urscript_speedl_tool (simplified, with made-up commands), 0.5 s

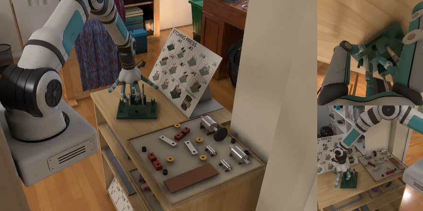R -124 777 1258, 5 100 3, 0 3 -100, 48, tips 0 -32 147, 112 -37 130, 19 26 146, -19 26 146, -108 -35 134. Base. Camera 842, 0 55 83, 100 1 0

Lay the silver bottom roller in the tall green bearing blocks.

speedl(in_tool([0.039, 0.021, -0.157, -0.01, 0.00, -0.06]), a=5)
rq_move(176)
set_thumb([0.000, 0.000, 0.000])
set_index([0.000, 0.000, 0.000])
set_middle([0.000, 0.000, 0.000])
set_ring([0.000, 0.000, 0.000])
set_little([-0.003, -0.001, -0.001])
set_base([0.000, 0.000, 0.000])
